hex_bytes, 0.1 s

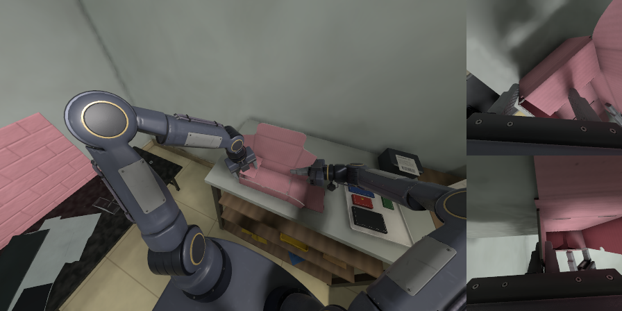R 271 568 417, -82 42 38, -41 2 -91, 2. L 55 548 398, 29 95 12, 87 -31 37, 82. Base. Camera 619, 0 75 67, 100 0 0

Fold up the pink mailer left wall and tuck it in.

800800800800800800FFF7FF80080080080B80D1E8800800800
